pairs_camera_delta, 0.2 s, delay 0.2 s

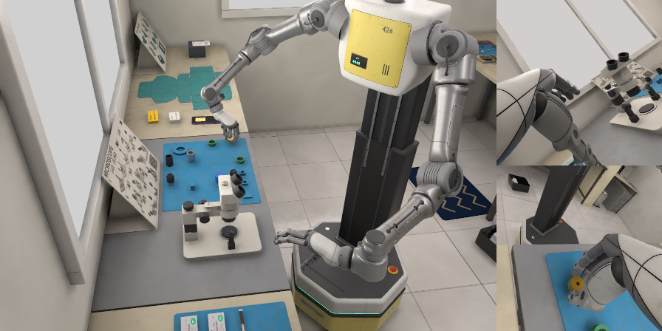R -84 -128 2061, 0 81 59, 80 36 -49, 20, tips 15 30 134, 26 66 136, 6 67 136, -11 43 66. L 132 251 1290, -70 37 61, 62 75 24, 104, tips 9 10 133, 25 -112 135, 6 -113 135, -11 -113 131. Base. Camera 1891, 1 -81 -59

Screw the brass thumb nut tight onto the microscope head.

R: position x=-2 y=-34 z=-62 rotation rx=-0.4 ry=+0.7 rz=+0.8 grip=-15 thumb thumb_x=+1 thumb_y=+15 thumb_z=-4 index index_x=-1 index_y=-6 index_z=-2 middle middle_x=+0 middle_y=-8 middle_z=-3 ring ring_x=+0 ring_y=+1 ring_z=-5 | L: position x=+0 y=+0 z=+0 thumb thumb_x=+0 thumb_y=+0 thumb_z=+0 middle middle_x=+0 middle_y=+0 middle_z=+0 | base forward=+0 left=+0 turn_left=+0.0
